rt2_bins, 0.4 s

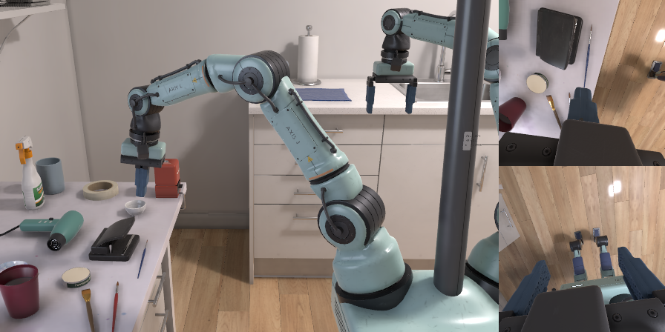R 363 6 341, 0 0 -100, 0 -100 0, 94. L 151 638 191, -1 13 -99, 0 -99 -13, 0. Camera -919 354 670, 93 2 -36, 2 -100 0

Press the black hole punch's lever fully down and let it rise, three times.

0 128 128 128 128 128 128 0 148 151 97 137 127 128 255
